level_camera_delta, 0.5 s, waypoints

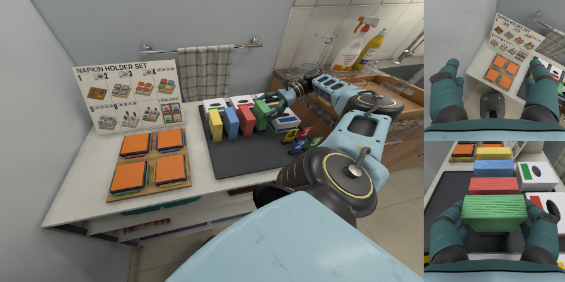R 236 390 530, -83 53 -17, -20 0 98, 92, tips 18 -54 132, 19 54 133, -19 53 133, -19 -53 133. L -284 -107 195, -37 77 52, 77 -6 63, 112, tips 19 66 131, 19 -66 131, -19 -66 131, -19 66 131. Base. Head -41 49. Camera 503, 0 75 66, 100 0 0

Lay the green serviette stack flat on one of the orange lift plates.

R459387475517485489484t500512501i500479502m500478501r500523501 L500500500 B500500500
